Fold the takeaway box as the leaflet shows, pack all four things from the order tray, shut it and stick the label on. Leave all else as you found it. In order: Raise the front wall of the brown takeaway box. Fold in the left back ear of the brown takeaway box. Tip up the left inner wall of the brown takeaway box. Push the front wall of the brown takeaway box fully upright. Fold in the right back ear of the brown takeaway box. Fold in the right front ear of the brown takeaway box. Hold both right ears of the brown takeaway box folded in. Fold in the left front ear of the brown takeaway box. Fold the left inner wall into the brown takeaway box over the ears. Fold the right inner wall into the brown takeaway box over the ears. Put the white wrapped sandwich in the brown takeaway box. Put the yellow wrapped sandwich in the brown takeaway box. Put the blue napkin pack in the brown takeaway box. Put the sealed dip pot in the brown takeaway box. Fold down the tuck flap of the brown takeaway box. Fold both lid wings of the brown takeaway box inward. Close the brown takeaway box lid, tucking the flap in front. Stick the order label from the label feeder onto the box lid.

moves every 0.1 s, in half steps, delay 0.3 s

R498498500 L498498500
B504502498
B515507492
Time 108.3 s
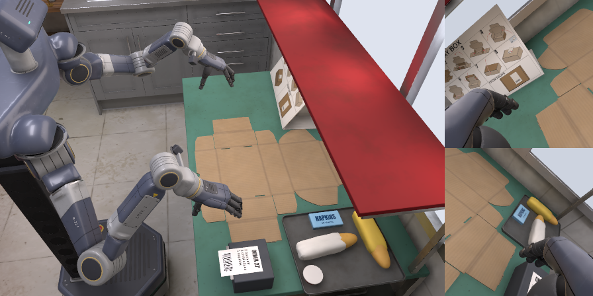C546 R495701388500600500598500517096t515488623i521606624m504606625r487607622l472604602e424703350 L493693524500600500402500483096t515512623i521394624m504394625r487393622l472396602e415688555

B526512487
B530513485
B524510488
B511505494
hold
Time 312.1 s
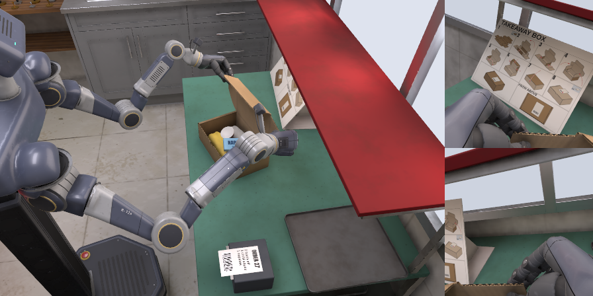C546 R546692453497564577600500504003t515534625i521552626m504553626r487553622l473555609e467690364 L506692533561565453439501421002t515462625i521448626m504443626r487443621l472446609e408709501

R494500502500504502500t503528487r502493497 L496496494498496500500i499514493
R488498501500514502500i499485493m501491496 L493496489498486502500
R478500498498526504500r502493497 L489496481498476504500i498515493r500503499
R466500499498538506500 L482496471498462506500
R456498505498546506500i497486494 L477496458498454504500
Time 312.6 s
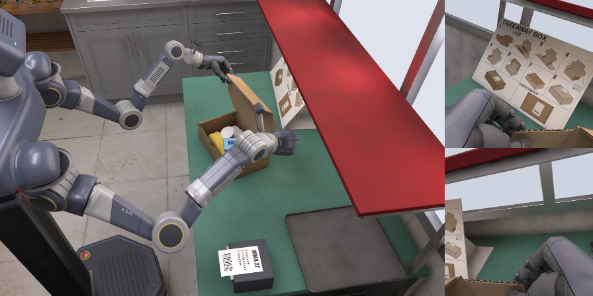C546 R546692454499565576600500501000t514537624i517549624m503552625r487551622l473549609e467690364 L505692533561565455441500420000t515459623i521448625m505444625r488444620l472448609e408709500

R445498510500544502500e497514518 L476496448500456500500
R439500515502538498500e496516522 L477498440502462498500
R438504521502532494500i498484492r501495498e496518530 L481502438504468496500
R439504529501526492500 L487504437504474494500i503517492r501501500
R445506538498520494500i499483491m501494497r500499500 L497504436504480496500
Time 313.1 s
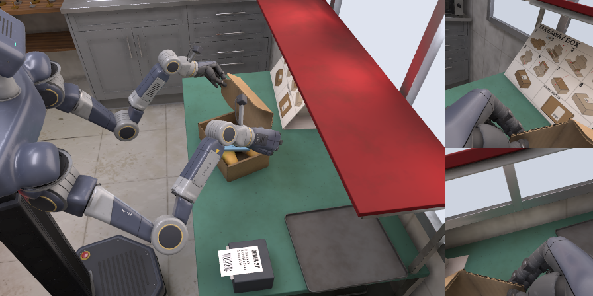C546 R537692453524567570594502466000t516538623i521550625m504551625r487548621l473549609e465693364 L500692525572567479473499404000t514459623i517447625m505445624r487445620l472448609e406715491

R449508538499516492500 L501508440506486496500t503473487i503518492m500505498
R451516530499510488500t500527488i499483492m500498499r500499500 L494516445510490495500i503517493
R451526516501506482500 L484524449515494489500t499474488m500506497
R450538502502502474500e471540482 L473534456519500483500
R450544492504498470500t496526488 L465542465522502480500t496477489i504522491
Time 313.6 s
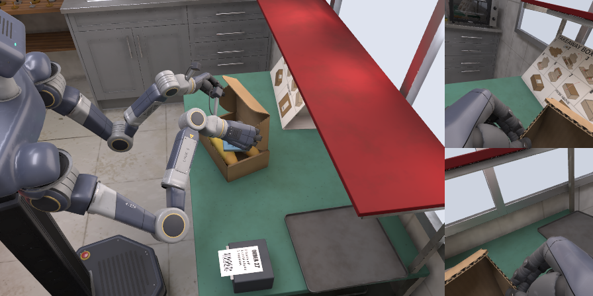C546 R525693459545564563584494446000t518538624i519553626m505549624r488545620l473549609e464697373 L498693511577564500495505400000t519458623i520443626m505447624r488446620l472448609e404719481

R455550488507496468500 L464550473522502476500
R461554489507498468500 L466554479520502474500t495478489m501508496
R467556487509498469500t495525487m500500501e447546464 L467556485520500474500
R475552488508498473500e454534468 L475552488518500475500
R481542492506498478500t494525488m500496497e466524479 L483542491513502483500t494478489i502524489m500506497
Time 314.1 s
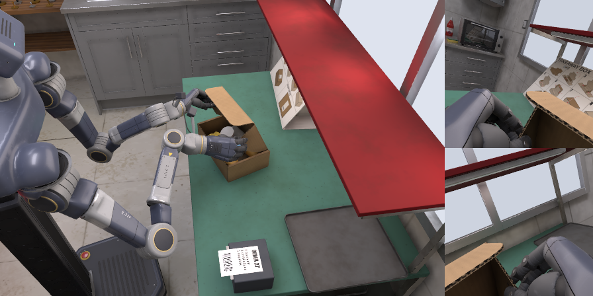C546 R515702455564547562576475440000t520539624i522555626m504547623r488544620l473549609e455709368 L489702505587547516504526403000t519457623i517442626m504447624r488446620l472448609e384730477

R486528499503498486500 L489528493509502489500
R490514503 L494514496
Lt493477489i501520492m500504498
hold
Rt494524488i497479490m501497499 Lt491477488i499519493m500502499
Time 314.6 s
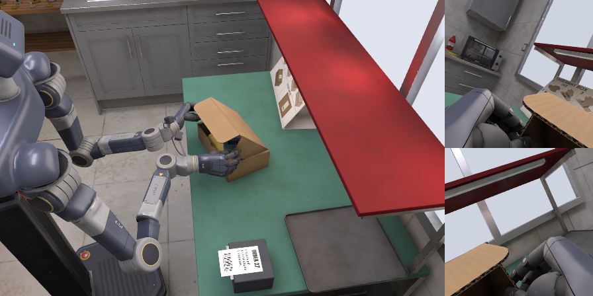C546 R511711452572528563569464437000t518539624i522554626m504546622r488544620l473549609e444718361 L484712504593529522511537408000t519458623i519443626m504449623r488446620l472448609e366734475

R494504504498496500500 L503498490t486477488i494516494
hold
R496504504t493525488i498476488 Li496517493m500502499
Li498522490
Ri498477489 Li499520491m500505497
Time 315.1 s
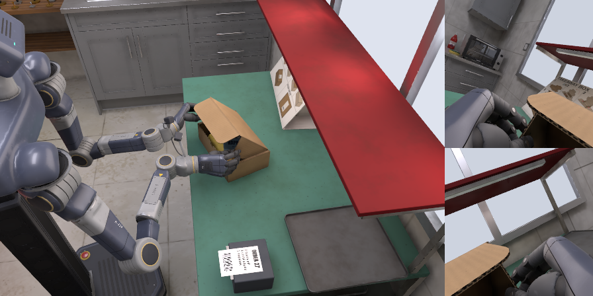C546 R510711452572528563569464437000t518538624i521554626m504547623r488544620l473549609e443718361 L484712504593529522511536407000t520458624i523442627m504450622r488446620l472448609e366734475

Rt494521491i499482492m500498499
Rt497509497i499492497m500499499 Lt488478488i498518492
Rt500499500i501500500m500501500
Rt501498500i502502500m500502500r500502500l500502500
R498502506t500497500i501502500m500503501r500504500l500504500
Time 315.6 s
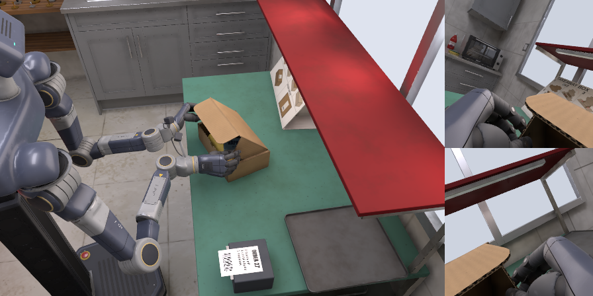C546 R510711452572528563569463437000t517538624i519554626m504547623r488544620l473549609e443718361 L484712504593529523511536407000t519458624i523443626m504451622r488446620l472448609e366734475

R498500504t499496499i500503499m500505500r500505500l500505500
R496500502t498489500i500511500m500511501r499519502l500516500
R487496491500498500500t498488500i500511498m500516501r499522502l499515500
R476488478500498500500t498493501i501513498m500515502r500517501l500511500
R463482461m500510501r500508500l500508500e477506464
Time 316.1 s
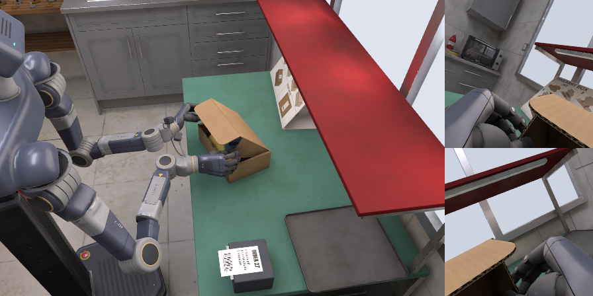C546 R510712453571529564570463438010t518532624i520561626m504553623r488551620l473556610e443718361 L484712504593529522511536407000t519459624i523443626m504451622r488446620l472448609e366734475

R458478447t499500500i501503500e470504451
R473474430i500497501e469494435 L498500496
R495474415t499497500i500498501m500504500r500504500l500504500e474480422
R513474415494496504500t499489500i500507500m500512500r500511500l500511500e485464415 Lt488477488i497518492m501504498
R520472425487492507500t500484500i500514500m500515500r500512500l500516500e495450417
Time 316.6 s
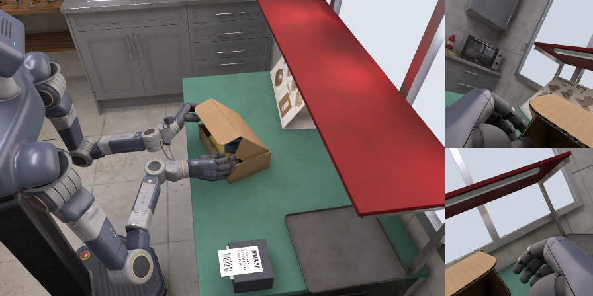C546 R502708444571529565570463439031t516525624i521573625m504568625r487569622l473571610e438719354 L484712504593529522510536407000t519459624i523443626m504451622r488446620l472448609e366734475

R520472455477484512500t500487500m500513500r500512500e519436431
R513474487467476517500r500508500e546418447
R509474507458470521500e565398461
R507474513456470521500e572376472
R507474515456470523500
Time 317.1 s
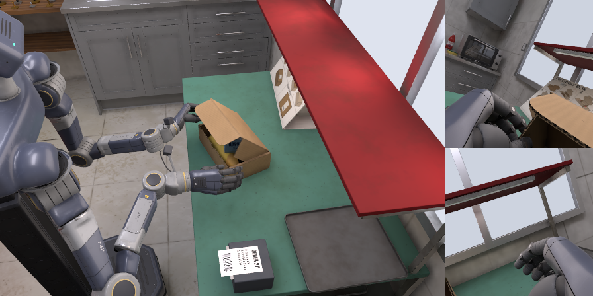C546 R506701426560546566580461454061t515509624i521585625m504585625r487584622l473588610e439704330 L484712503593529522510536407000t519459624i523444626m504451622r488446620l472448609e366734475

R507476517456470523500
R507476517456468523500
R505476516456468523500
R505476516456470523500
R507476519456470523500e526398548
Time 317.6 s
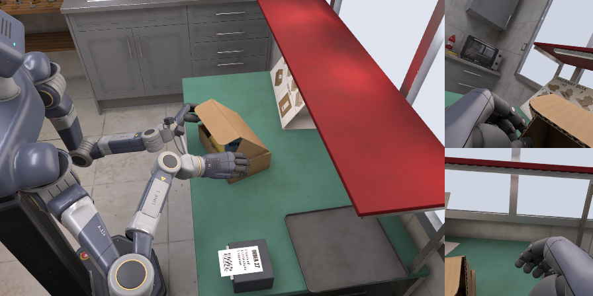C546 R507696430532577555594467491062t515508624i521585625m504586625r487586622l473588610e453675326 L484712503593529522510536407000t519459624i523444626m504451622r488446620l472448609e366734475

R508476521456470523500e532448557
R506478521456470523500e537486563
R504480522458470523500e538488575 Lt488476488i496519492m500505497
R502480526458470521500e535480585
R498480546467476515500e531474595 Li499521491
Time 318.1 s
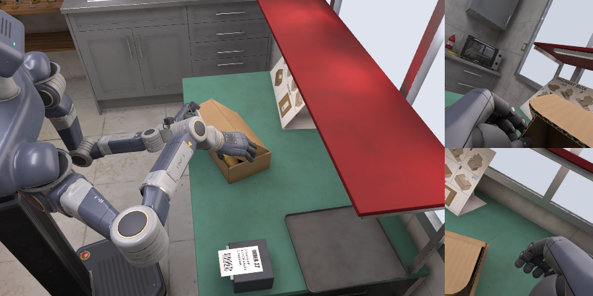C546 R509691433502597523596492527062t515508624i521585625m504586625r487586622l473588610e461646336 L484712503593529522510536407000t519459624i523444626m504451622r488446620l472448609e366734475

R494482572479484510500e526480602 Li503522490m501508495
R489484593490492505500e520484606
R485486607496498502500e511488609
R477492613e503492609 L498500500500502500500t490475487i499518492m501506497
R471500610t500498500i500502500m500501500r500502500l500502499
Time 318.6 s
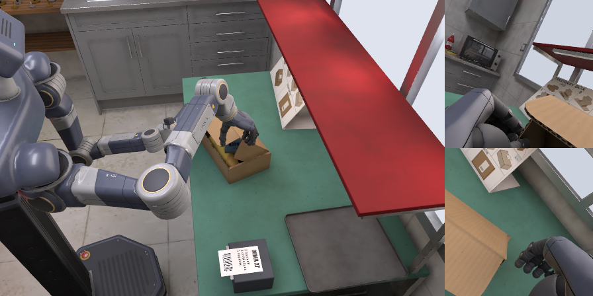C546 R509686445484598493587517546062t515508624i521585625m504586625r487586622l473588610e470641359 L484712503593529522510537408000t516459624i519444626m504450622r488446620l472448609e366734475

R468512594t500497500i500503500m500503500r500503500l500503499
R470526572 Li497516493
R475538540502500496500
R481544513505500492500e504516502
R488538499505500492500e505512488
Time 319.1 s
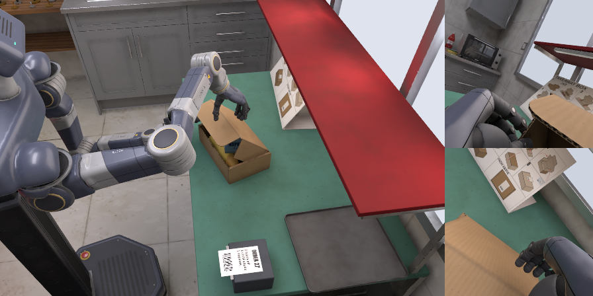C546 R502687474484598491587519546066t515506624i521587625m504588625r487588622l473590609e471640387 L484712504593529521510536407000t519460624i524445626m504452621r488446620l472448609e366734475

R490524495504500494500e505510490
R494512496e503506492
hold
hold
Lt490478489i497514494m501503498
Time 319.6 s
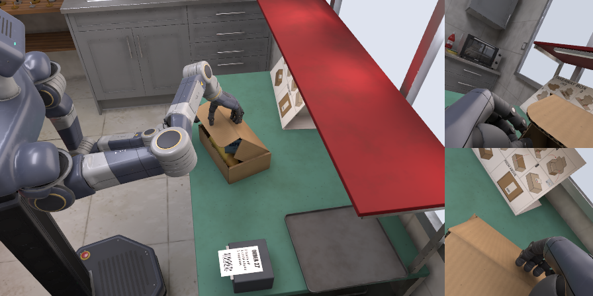C546 R499696477489599494588513546068t515506624i521588625m504589625r487589622l473591609e472644389 L484712503593529521510536407000t519460624i523445626m504452621r488446620l472448609e366734475

Lt495491496i498506498m500501499
Lt500501500i500499500m500499500
Ri499500500 Lt500502500i501498500m500499500r500498500l500498500
Rm500499501 Lt500503500i501497500m500497500r500496500l500496500
Lt499504500i501497500m499496501r500495500l500495500
Lt498511500i500490500m499487502r500488501l501490500
Lt497512500i499487499m500486503l500488500
